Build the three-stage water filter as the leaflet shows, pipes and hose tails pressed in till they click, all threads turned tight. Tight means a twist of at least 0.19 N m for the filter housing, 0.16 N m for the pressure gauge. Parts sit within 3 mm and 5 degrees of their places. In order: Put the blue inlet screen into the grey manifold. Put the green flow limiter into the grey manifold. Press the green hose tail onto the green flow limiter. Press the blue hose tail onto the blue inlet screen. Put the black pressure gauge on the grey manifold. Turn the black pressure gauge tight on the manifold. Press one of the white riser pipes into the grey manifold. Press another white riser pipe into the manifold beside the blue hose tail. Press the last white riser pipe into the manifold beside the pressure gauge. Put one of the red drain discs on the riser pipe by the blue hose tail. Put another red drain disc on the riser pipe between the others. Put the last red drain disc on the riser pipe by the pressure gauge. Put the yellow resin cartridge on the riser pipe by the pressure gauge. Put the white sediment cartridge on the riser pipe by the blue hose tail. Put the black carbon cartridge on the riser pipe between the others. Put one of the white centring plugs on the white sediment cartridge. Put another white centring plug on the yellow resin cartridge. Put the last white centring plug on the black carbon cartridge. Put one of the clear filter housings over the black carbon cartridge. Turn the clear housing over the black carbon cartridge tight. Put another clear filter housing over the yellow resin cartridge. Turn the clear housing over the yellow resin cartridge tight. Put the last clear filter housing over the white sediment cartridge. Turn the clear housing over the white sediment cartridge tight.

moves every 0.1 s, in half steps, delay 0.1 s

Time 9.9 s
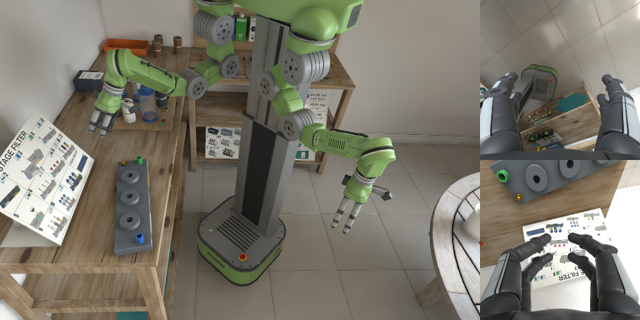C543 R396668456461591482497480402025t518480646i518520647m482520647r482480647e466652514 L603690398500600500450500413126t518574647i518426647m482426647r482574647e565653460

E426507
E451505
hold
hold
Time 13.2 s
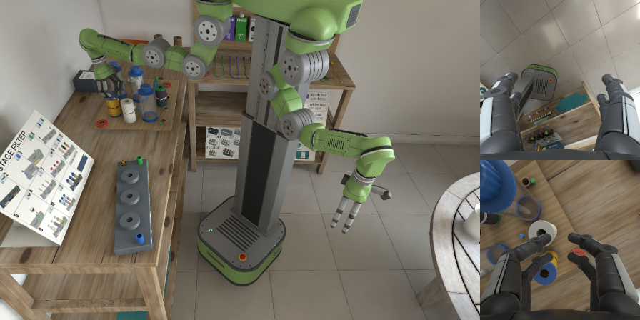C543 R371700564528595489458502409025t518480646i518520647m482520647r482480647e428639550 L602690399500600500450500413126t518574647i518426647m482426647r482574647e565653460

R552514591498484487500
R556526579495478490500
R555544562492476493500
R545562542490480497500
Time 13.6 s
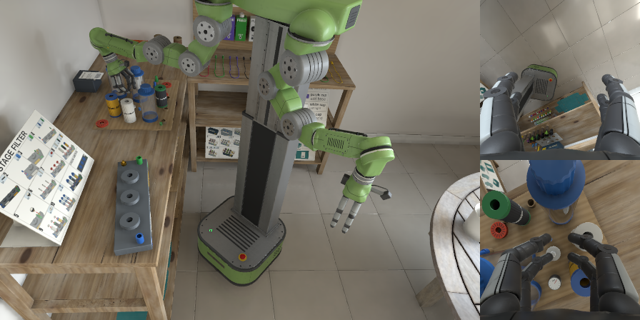C543 R382705584538592491467504406025t518480646i518520647m482520647r482480647e428641559 L602690399500600500450500413126t518574647i518426647m482426647r482574647e565653460

R529576526494486498500e508534513
R517570512498492499500
R507554504
R502536501501498503500
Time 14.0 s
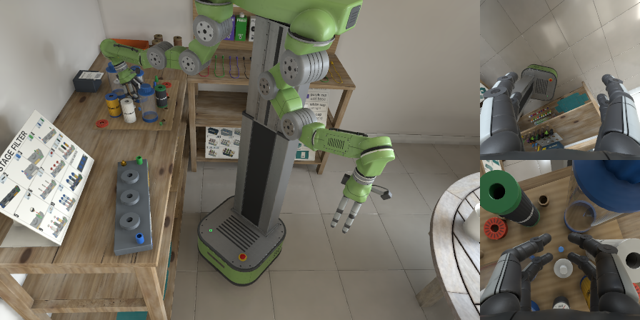C543 R389719591542590490478500402025t518480646i518520647m482520647r482480647e430648562 L602690399500600500450500413126t518574647i518426647m482426647r482574647e565653460

R500522500
R503510499
R503504499
hold
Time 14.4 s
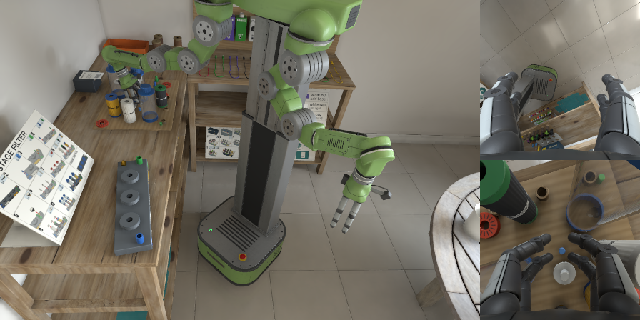C543 R389725591541591491479500402025t518480646i518520647m482520647r482480647e430651562 L602690399500600500450500413126t518574647i518426647m482426647r482574647e565653460

hold
R503500499
hold
hold
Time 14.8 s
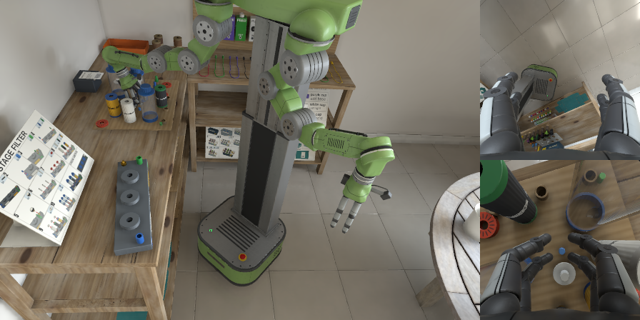C543 R389726591541591491479500402025t518480646i518520647m482520647r482480647e430652562 L602690399500600500450500413126t518574647i518426647m482426647r482574647e565653460

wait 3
R503498497
hold
hold
R501496498
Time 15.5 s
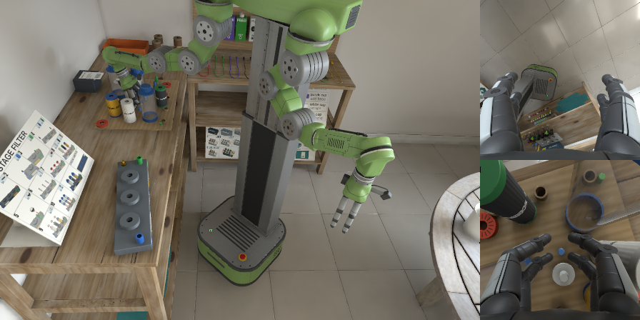C543 R389726590541591491479500402025t518480646i518520647m482520647r482480647e430652562 L602690399500600500450500413126t518574647i518426647m482426647r482574647e565653460

hold
R503500499
R505508497
R508518494
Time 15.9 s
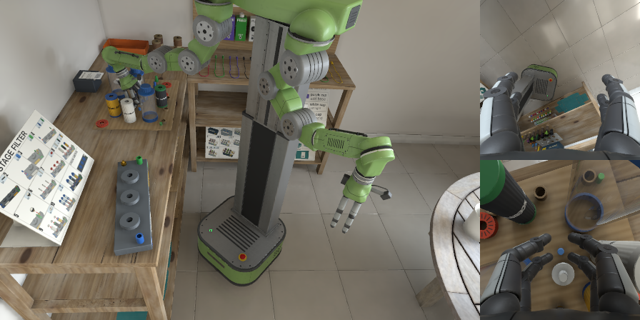C543 R389726590541591491479500402025t518480646i518520647m482520647r482480647e430652562 L602690399500600500450500413126t518574647i518426647m482426647r482574647e565653460

R508524494
R505526497t500502500i500498500m500498500r500502500
R504520499t500503499i500495498m500495498r500505498
R504514501500500500500t500501500i500499500m500498500r500502500
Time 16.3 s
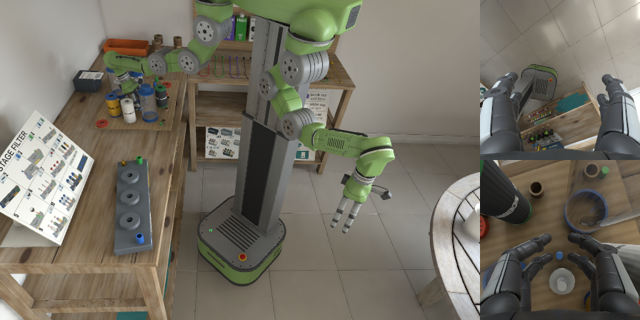C543 R390732589541591491479500402023t518481646i518519647m482519647r482481647e431654562 L602690399500600500450500413126t518574647i518426647m482426647r482574647e565653460

R502508501t500503499i500495498m500495498r500505498
Rt500507497i500489496m500489496r500511496
Rt500501500i500498500m500498500r500502500
Rt500499502i500502502m500504502r500496502
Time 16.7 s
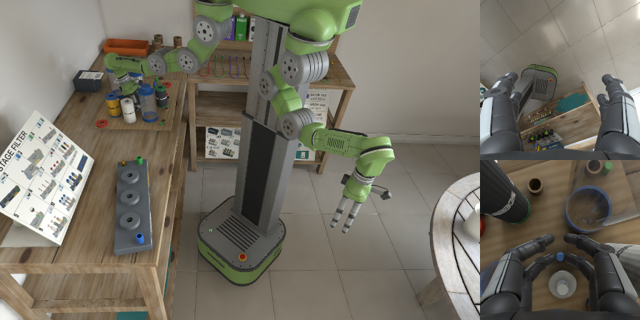C543 R390733589542590491479500402010t518486644i518511644m482513644r482487644e430655562 L602690399500600500450500413126t518574647i518426647m482426647r482574647e565653460

Rt500499502i500501503
Rt500502501
Rt500504500i500496500
Rt500504500i500495500
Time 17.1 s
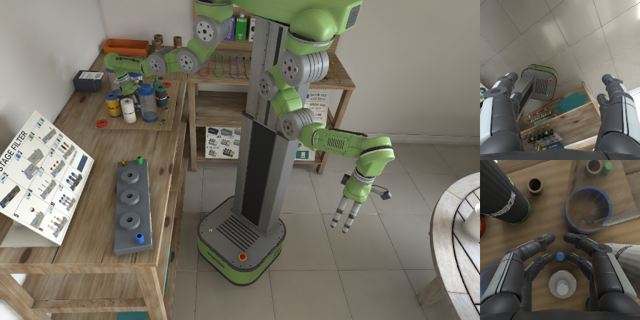C543 R390733589541591491479500402012t518485646i518513647m482517646r482483646e430655562 L602690399500600500450500413126t518574647i518426647m482426647r482574647e565653460

Rt500504500i500495500
Rt500504500i500495500
Rt500504500i500495500
Rt500504500i500496500
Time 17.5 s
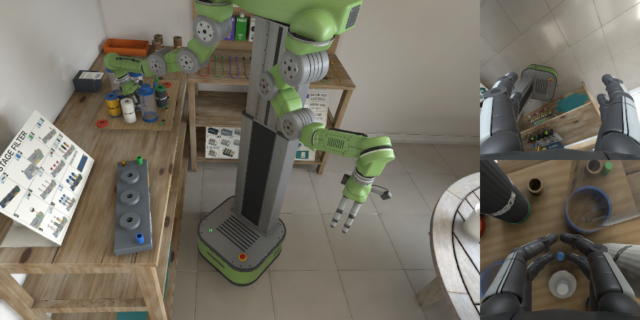C543 R390733589541591491479500402000t518491646i518507647m482517646r482482646e430655562 L602690399500600500450500413126t518574647i518426647m482426647r482574647e565653460

Rt500504500
Rt500501499i500497498m500497499r500503499
Rt500503498i500493497m500494498r500506498
Rt500503499i500498499m500496500r500504500
Rt500504500i500499500m500497501r500503501
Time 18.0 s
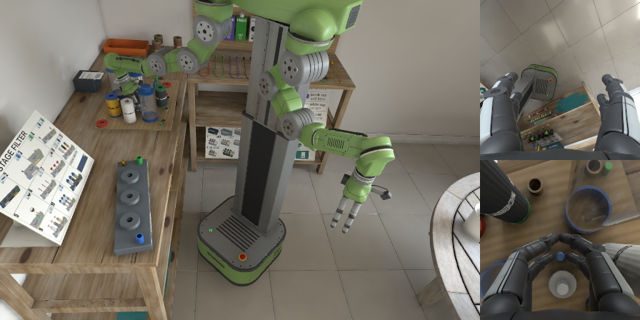C543 R390733589541591491479500402000t518492646i518505646m482515646r482485646e430655562 L602690399500600500450500413126t518574647i518426647m482426647r482574647e565653460

Rt500501499i500498499m500501500r500499500
Rt500502498i500494497m500497498r500503498
hold
Rt500504499i500492498m500496499r500504499
Ri500493498
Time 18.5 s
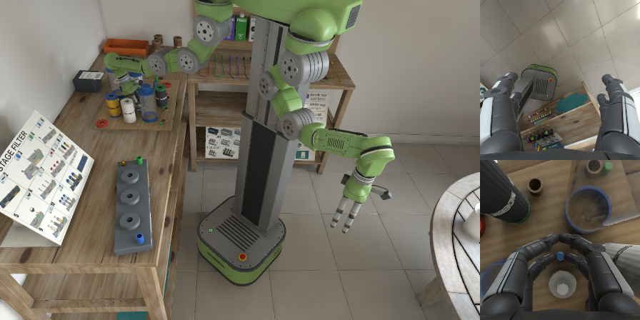C543 R390733589541591491479500402000t518492647i518504647m482513646r482487646e430655562 L602690399500600500450500413126t518574647i518426647m482426647r482574647e565653460

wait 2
R503484499
R503466499i500494497
R499442497499500502500
R497422495497500503500t500504498
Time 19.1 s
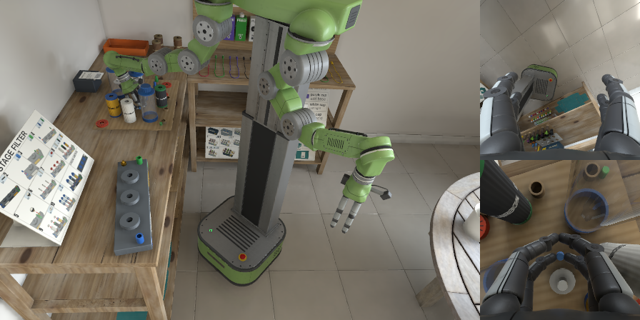C543 R390728589541591491479500402000t518492647i518504647m482513646r482487646e432653561 L602690399500600500450500413126t518574647i518426647m482426647r482574647e565653460

R492408487494502506500
R485404476492504510500t500503498i500495498
R476416457491506516500
R473434434488506517500
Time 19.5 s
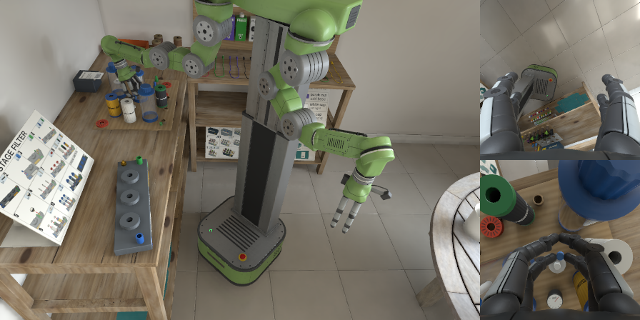C543 R387711586536593488478496403000t518492646i518505647m482513646r482487646e434645560 L602690399500600500450500413126t518574647i518426647m482426647r482574647e565653460

R477456415487506515500e516480470
R482474401491506510500e519496462
R490488396494506506500
R497494394495506503500
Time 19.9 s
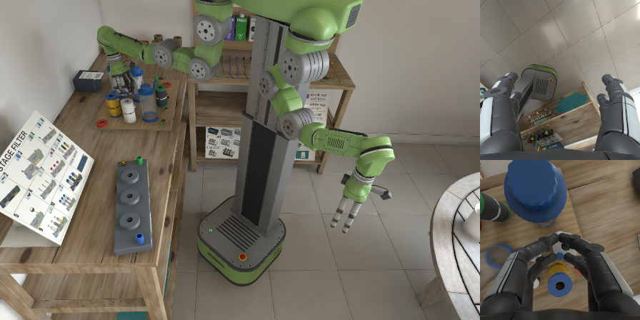C543 R382701569524595480475487404000t518492646i518504647m482513646r482487646e438641553 L602690399500600500450500413126t518574647i518426647m482426647r482574647e565653461

R502498391496506499500i500496498
R506500392497506497500t500503499
R509502394497506497500
R511504394499506496500
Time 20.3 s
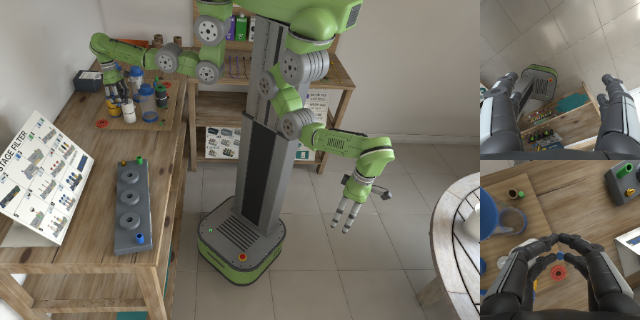C543 R382701543523595478470485406000t518492646i518505647m482513646r482487646e444641541 L602690399500600500450500413126t518574647i518426647m482426647r482574647e565653461

R514506393499506496500e514514463
R518506394499506496500e514516464
R520506395499506496500e513508466
R521506397499506496500t500502498e511502468
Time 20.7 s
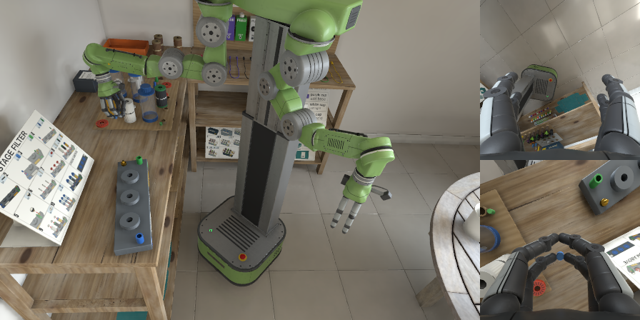C543 R385702519525594478466487407000t518492646i518505647m482513646r482487646e447643533 L602690399500600500450500413126t518574647i518426647m482426647r482574647e565653460

R523508398499506496500e511502468
R525508399499508496500e511502468
R528508400499508496500
R531508399499508496500t500503499
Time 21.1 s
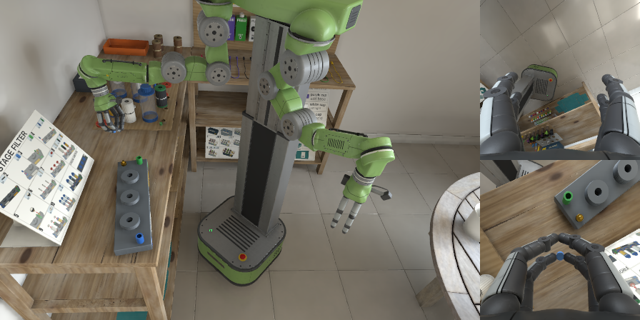C543 R390704497526594477461489409000t518491646i518504646m482513646r482487646e449643526 L602690399500600500450500413126t518574647i518426647m482426647r482574647e565653460

R533508399497508497500
R534508402497510497500
R536508402499510497500
R536506402499508497500
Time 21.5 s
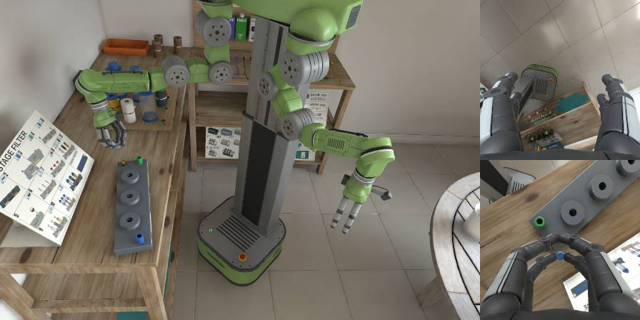C543 R396706477527593476455490411000t518491646i518504646m482513646r482487646e451644520 L602690398500600500450500413126t518574647i518426647m482426647r482574647e565653460

R538506403499508497500
R539508405499510497500
R540506404499510497500
R542506404499510496500i500497498
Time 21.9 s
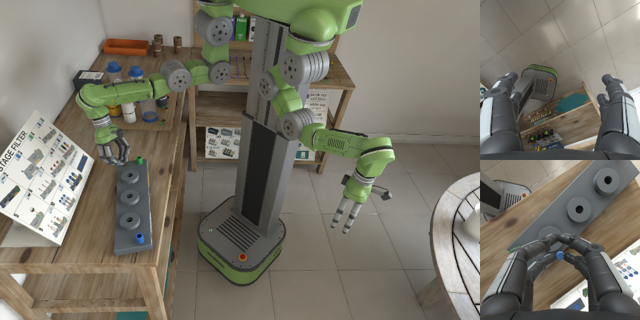C543 R405707455528593475450491414000t518491646i518504646m482513646r482487646e452644513 L602690398500600500450500413126t518574647i518426647m482426647r482574647e565653460

R544506405499508496500
R543506407499508497500
R543504407499508497500t500502499
R545504407499508497500
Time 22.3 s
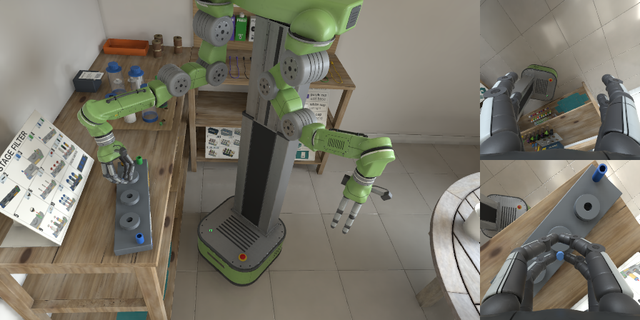C543 R416709432529592473443494418000t518492646i518505646m482513646r482487646e453643500 L602690398500600500450500413126t518574647i518426647m482426647r482574647e565653461

R546504405499508497500
R546504405499508496500
R545504407499508496500
R544506409499508497500
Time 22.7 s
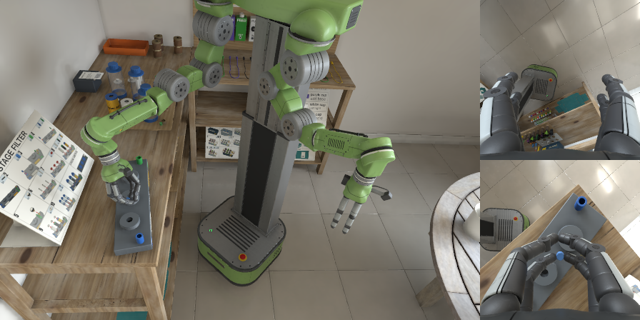C543 R425710413530591473439497421000t518492646i518505646m482513646r482487646e452642491 L603690398500600500450500413126t518574647i518426647m482426647r482574647e565653461

R543506413501508498500
R540506423501508498500
R533506437499506497500
R524508453498504499500
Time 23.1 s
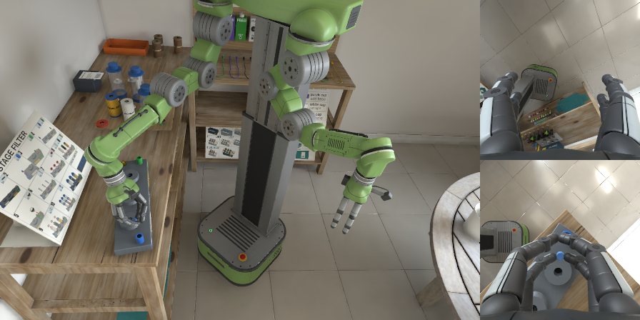C543 R435712394531591473435500424000t518491646i518505646m482513646r482487646e453638477 L603690398500600500450500413126t518574647i518426647m482426647r482574647e565653461

R514508471498502499500
R507508485498502499500
R503506497
R501504503
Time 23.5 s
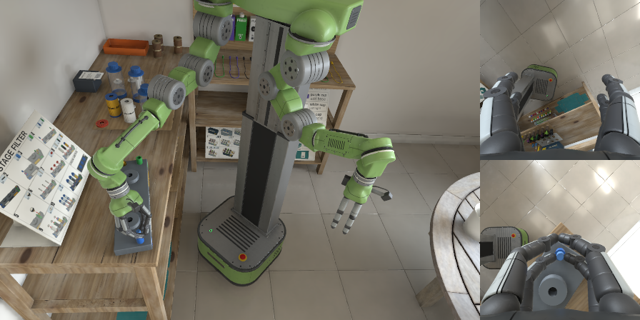C543 R439715386532591472433500425000t518491646i518505646m482513646r482487646e453636470 L603690398500600500450500413126t518574647i518426647m482426647r482574647e565653461

R499504502
hold
R499502504
hold
